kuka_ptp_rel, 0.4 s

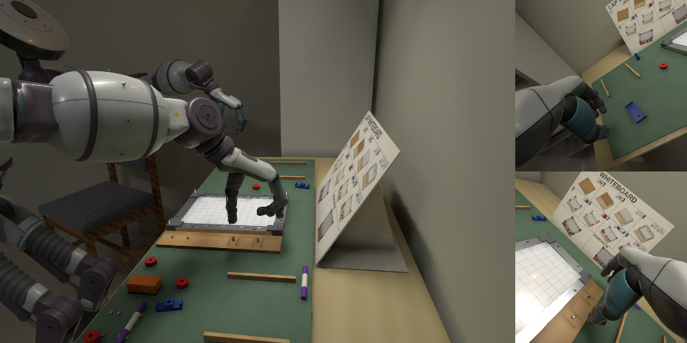R joints 148 50 -117 107 74 -49 50, 802 -172 881, -2 2 -100, 96 29 -1, 66, tips 21 5 155, 26 114 157, 7 69 133. L joints 152 93 -106 128 72 -68 38, 604 448 927, 1 0 -100, -100 0 -1, 27, tips 22 -34 153, 33 -82 155, 9 -82 155. Torso joints 281. Base. Camera 933 -871 1242, -16 93 -34, 99 16 -4

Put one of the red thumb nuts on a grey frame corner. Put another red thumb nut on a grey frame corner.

R: GRIP(119.0)
R: SET_thumb({thumb_x 0.9, thumb_y -4.4, thumb_z -0.7})
R: SET_index({index_x 3.2, index_y 4.4, index_z -0.6})
R: SET_middle({middle_x 3.1, middle_y 29.9, middle_z 2.8})
L: GRIP(27.4)
